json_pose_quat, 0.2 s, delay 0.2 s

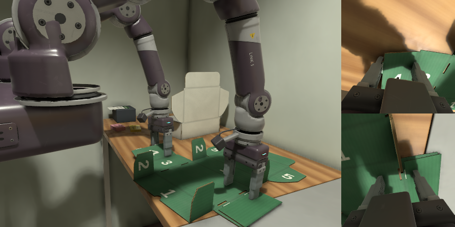R 452 -254 20, 1 7 -100, -2 -100 -7, 67. L 457 89 16, -1 -7 -100, -1 -100 7, 66. Base. Camera -42 -577 323, 62 76 -20, 78 -63 1
{"right": {"position": [0.452, -0.254, 0.020], "rotation": [0.033, -0.999, 0.008, -0.003], "gripper": 0.067}, "left": {"position": [0.457, 0.089, 0.016], "rotation": [0.036, 0.999, -0.007, -0.003], "gripper": 0.066}, "base": [0.000, 0.000, 0.000]}

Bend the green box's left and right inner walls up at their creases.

{"right": {"position": [0.450, -0.247, 0.026], "rotation": [0.020, -1.000, 0.012, -0.004], "gripper": 0.066}, "left": {"position": [0.456, 0.082, 0.027], "rotation": [0.021, 1.000, -0.010, -0.001], "gripper": 0.065}}
